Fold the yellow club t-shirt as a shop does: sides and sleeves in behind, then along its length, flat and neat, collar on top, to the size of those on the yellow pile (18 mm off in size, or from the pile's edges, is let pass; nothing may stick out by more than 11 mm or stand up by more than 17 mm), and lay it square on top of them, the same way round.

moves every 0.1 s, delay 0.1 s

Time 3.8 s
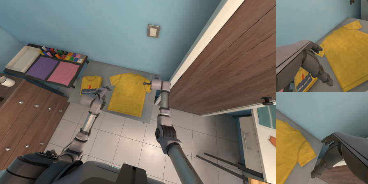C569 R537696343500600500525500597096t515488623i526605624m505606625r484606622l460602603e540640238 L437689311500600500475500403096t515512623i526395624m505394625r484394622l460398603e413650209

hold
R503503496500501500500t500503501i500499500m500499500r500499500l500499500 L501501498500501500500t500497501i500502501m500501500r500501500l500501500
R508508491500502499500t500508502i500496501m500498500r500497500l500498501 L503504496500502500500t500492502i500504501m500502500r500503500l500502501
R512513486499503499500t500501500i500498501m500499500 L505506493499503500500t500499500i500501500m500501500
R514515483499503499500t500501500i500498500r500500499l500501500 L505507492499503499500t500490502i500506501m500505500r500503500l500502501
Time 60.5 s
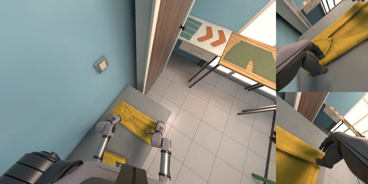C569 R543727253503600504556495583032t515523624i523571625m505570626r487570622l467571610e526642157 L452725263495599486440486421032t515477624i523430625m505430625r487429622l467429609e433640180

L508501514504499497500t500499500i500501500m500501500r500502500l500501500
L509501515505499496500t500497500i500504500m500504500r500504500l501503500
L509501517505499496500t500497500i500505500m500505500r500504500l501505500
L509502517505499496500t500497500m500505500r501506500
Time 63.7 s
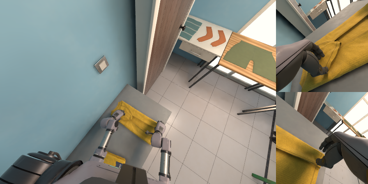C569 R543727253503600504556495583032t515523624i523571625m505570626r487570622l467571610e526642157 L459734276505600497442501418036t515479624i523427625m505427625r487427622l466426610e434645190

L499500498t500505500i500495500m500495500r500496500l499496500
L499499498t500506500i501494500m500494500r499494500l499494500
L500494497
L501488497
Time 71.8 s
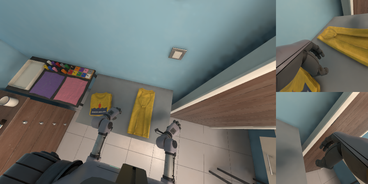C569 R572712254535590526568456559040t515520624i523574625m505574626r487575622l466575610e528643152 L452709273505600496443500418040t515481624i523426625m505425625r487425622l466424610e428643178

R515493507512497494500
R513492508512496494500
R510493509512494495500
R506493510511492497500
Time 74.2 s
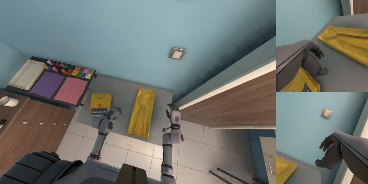C569 R556686287485568572515429569040t515520624i523574625m505574626r487575622l466575610e534650165 L452709273504600496443500418040t515481624i523426625m505425625r487425622l466424610e428643178

R467487512499483497500
R469493508497484497500
R470498505495484497500
R472503503492485497500
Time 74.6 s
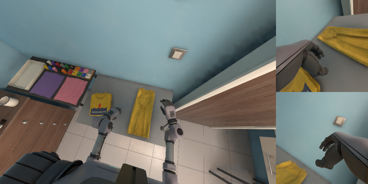C569 R541682291473571565495432573040t515520624i523574625m505574626r487575622l466575610e537651169 L452709273504600496443500418040t515481624i523426625m505425625r487425622l466424610e428643178

R476507501490487496500
R480511498489489495500
R485514497489491495500
R489517496488492495500
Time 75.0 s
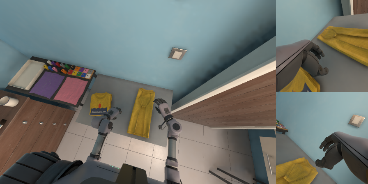C569 R532686290468581548478444580040t515520624i523574625m505574626r487575622l466575610e540652173 L452709273504600496443500418040t515481624i523426625m505425625r487425622l466424610e428643178

R493518496487494494500
R497518495487497494500
R500517495488498494500
R503517495488499494500
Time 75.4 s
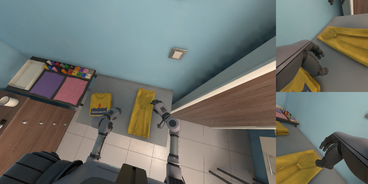C569 R529695288472591530468462587040t515520624i523574625m505574626r487575622l466575610e543653176 L452709273504600496443500418040t515481624i523426625m505425625r487425622l466424610e428643178

R505517495489501494500
R507515495490502494500
R507513495491502494500
R508512496491502494500
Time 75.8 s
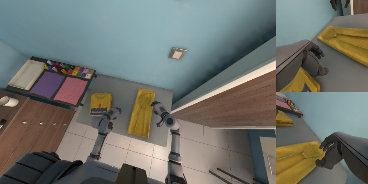C569 R532702285481597515467479592040t515520624i523574625m505574626r487575622l466575610e545653178 L452709273504600496443500418040t515481624i523426625m505425625r487425622l466424610e428643178

R508510497493502495500
R508509497494503496500
R507507497495503496500
R506505498496502497500
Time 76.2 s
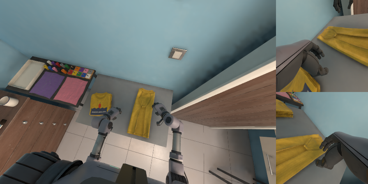C569 R535706283488599506470491595040t515520624i523574625m505574626r487575622l466575610e546653179 L452709273504600496443500418040t515481624i523426625m505425625r487425622l466424610e428643178

R504504499497501498500
R503503500498501498500
hold
R500500500
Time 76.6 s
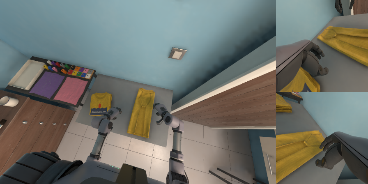C569 R537708283492600502471496596040t515520624i523574625m505574626r487575622l466575610e546653180 L452709273504600496443500418040t515481624i523426625m505425625r487425622l466424610e428643178

hold
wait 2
L499500500500499500500
L497500501500497501500
L494501503500495501500
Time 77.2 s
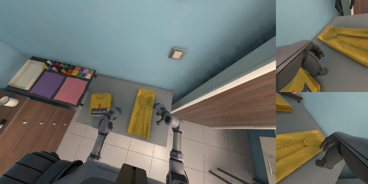C569 R537708283492600502471496596040t515520624i523574625m505574626r487575622l466575610e546653180 L452709273504600496444500417040t515481624i523426625m505425625r487425622l466424610e428643178

L491501504499492501500
L488501505500490501500
L487500506500488502500
L485500507501487502500
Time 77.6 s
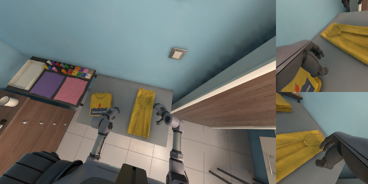C569 R537708283492600502471496596040t515520624i523574625m505574626r487575622l466575610e546653180 L448710275503600497455498411040t515481624i523426625m505425625r487425622l466424610e427643178

L484499509502485502500
L482498510503483501500
L482496512504482501500
L482494513505482501500
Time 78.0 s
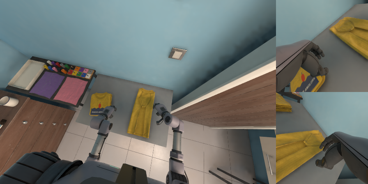C569 R537708283492600502471496596040t515520624i523574625m505574626r487575622l466575610e546653180 L440709279502600500477501403040t515481624i523426625m505425625r487425622l466424610e426643178

L483492513507482499500
L484490514509483498500
L486488514510483497500
L490486515511484496500
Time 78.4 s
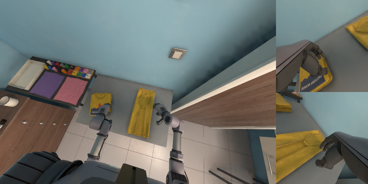C569 R537708283492600502471496596040t515520624i523574625m505574626r487575622l466575610e546653180 L433705286503599511503511401040t515481624i523426625m505425625r487425622l466424610e424642178

L494485515513486494500
L498484515513488493500
L502484513513490491500
L507484512513492489500
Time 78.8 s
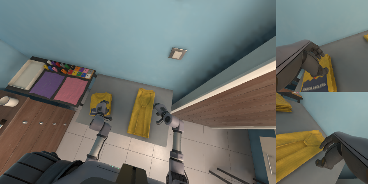C569 R537708283492600502471496596040t515520624i523574625m505574626r487575622l466575610e546653180 L431699292507596527522525406040t515481624i523426625m505425625r487425622l466424610e423642177

L512485510513496488500
L519484510512500488500
L529482512512505488500
L543478515513512490500
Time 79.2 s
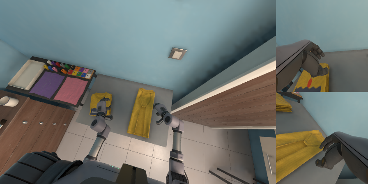C569 R537708283492600502471496596040t515520624i523574625m505574626r487575622l466575610e546653180 L438691298522586547533539414040t515481624i523426625m505425625r487425622l466424610e421642178

L554478515512520495500e497508515
L562480514511527499500e497510521
L561488508508530504500e499511524
L558495503505530507500e501511525
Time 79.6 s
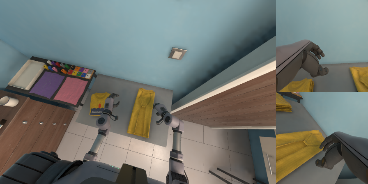C569 R537708283492600502471496596040t515520624i523574625m505574626r487575622l466575610e546653180 L462683304541576550509552415040t515481624i523426625m505425625r487425622l466424610e422646185

L551503498501528509500e501509525
L542511494497525511500
L533518492495523513500
L524522492493520513500
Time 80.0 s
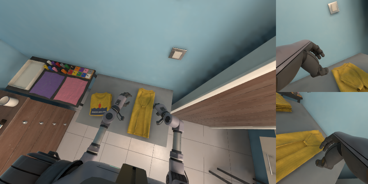C569 R537708283492600502471496596040t515520624i523574625m505574626r487575622l466575610e546653180 L483686301545583533468549419040t515481624i523426625m505425625r487425622l466424610e423649195

L516524493492516514500
L508525494492513514500
L502523495492510514500
L498522496492508514500
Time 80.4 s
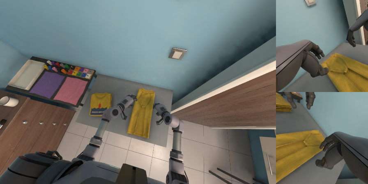C569 R537708283492600502471496596040t515520624i523574625m505574626r487575622l466575610e546653180 L489697297532594514442531424040t515481624i523426625m505425625r487425622l466424610e425652203

L495519497492505512500
L493515498493504510500
L492512499495503509500
L494509500496501508500
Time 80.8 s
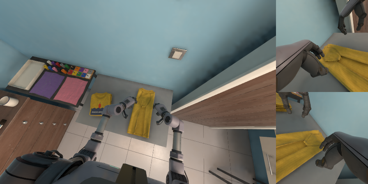C569 R537708283492600502471496596040t515520624i523574625m505574626r487575622l466575610e546653180 L486705295516599502433512427040t515481624i523426625m505425625r487425622l466424610e425652208

L496507500497500506500
L498504500
L498501500500501501500
hold
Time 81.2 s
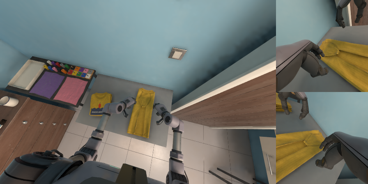C569 R537708283492600502471496596040t515520624i523574625m505574626r487575622l466575610e546653180 L484708295509600498432505427040t515481624i523426625m505425625r487425622l466424610e425653209

L500500500500500500500
hold
hold
R500504500e500505500 L500504500e500505501
R500512500e500513500 L500512500e500513501
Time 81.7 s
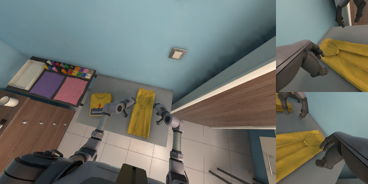C569 R537708283492600502471496596040t515520624i523574625m505574626r487575622l466575610e546654180 L484708295509600498432505427040t515481624i523426625m505425625r487425622l466424610e425653209

R500520499e500519500 L500520500e500519500
R500524500e500521500 L500523500e501521501
R500524500e500521500 L500524500e501521501
R500520500e500521500 L500520500e500521500
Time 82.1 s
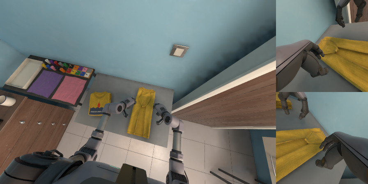C569 R541711283492600502471496596040t515520624i523574625m505574626r487575622l466575610e550656180 L487711295509600498432504427040t515481624i523426625m505425625r487425622l466424610e430656209

R500513500e500518499 L500513500e500518500
hold
hold
R500500500
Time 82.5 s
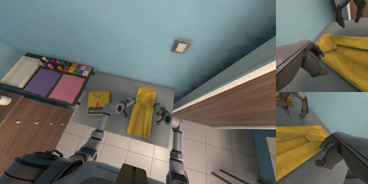C569 R544708285492600502471496596040t515520624i523574625m505574626r487575622l466575610e553653183 L490708298509600498432505427040t515481624i523426625m505425625r487425622l466424610e432653211

hold
hold
R499502511t500501500i500499500m500499500r500499500l500499500 L506502510t500499500r500502500l500502500
R498503523t500502500i500498500m500498500r500498500l500500499 L512503520t501493499i500503500m500501500r500503500l501503500
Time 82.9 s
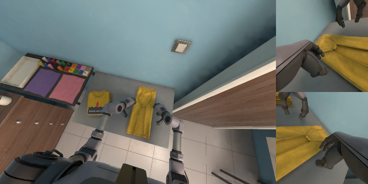C569 R539708284492600502471496596039t515520624i523574625m505574626r487575622l466574610e548653182 L487708297509600498432504427040t515481624i523426625m505425625r487425622l466425610e429652211

R499503532t500504500r500497500l500498500 L515503528t500499500i500501500l500501500
R499504534t501513498i500494499m500496499r500496500l501496500 L516504529500500501500t500497500i500504500m500504500r500503500l501502500
R498505534t500502500i500497500m500497500l501497500 L517505530t500497500i500502500m500501500r500503500l501503500
R498505536500500499500t500505499i500497499m500497499r500496500l501496500 L518505532t501486497i499507499m500503499r500504500l501505500
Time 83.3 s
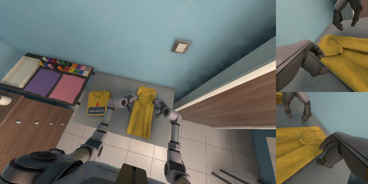C569 R539710298492600502471496596027t515528623i522569625m505570625r487571622l467571609e548653196 L494710309508600498432504427033t515476624i523429625m505428625r487429622l467428610e436653223

R498506538t501514496i499491498m500494499 L518506533t500499500i500501500m500502500l500501500
R497506537t500500501i500498500m500498500l501497500 L517507532t500499501i500503501m500504501r500504500l501503500
R498507534t500498501i500499501m500496500r500496500l501497500 L517507530500500501500t499502502i500502501l501504500
R499507532500500499500t499495503i500500502m500497501r500495500l501496500 L516507528t500498501i500504500m500505500r500504500l501505500
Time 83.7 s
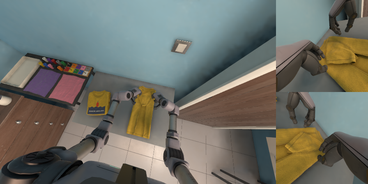C569 R538713314492600501471496596020t515531624i522566625m505566625r487567622l468568609e548650212 L501713322507600498432503427025t515472624i522433626m505431626r488434622l468432610e444651238

R499508530t500498500i500499500m500499500 L514507527t500498499m500502499
R499508528t501510498i500496499m500498500r500497500l501497500 L512508525t501489497i499507498m500504499r500503500l501503500
R499509524t500501500i500498500 L511509521t500499500i500501500m500501500
R500508520t500503499i500498500m500499500 L510509517t500499501i500502501m500504501r500502500l500502500
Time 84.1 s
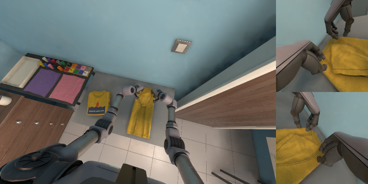C569 R538716325493600501471497596015t516533623i522563625m505564625r488563622l468564609e549646223 L506716332507600497431503427014t516466623i522438625m505435625r488437622l468436610e448648248

R500508512t501513496i499492498m500496499r500499500l500499500 L506508511t500497500i500502500m500501500
R500509505t500499500i500499500m500498500 L502509505t502482494i499510497m500506498
R499509501t500505499i500497499m500498499 L500509501t500501500i500501500m500501500
R500509500t501513495i499493497m500496498 L500508500i500497501m500501501
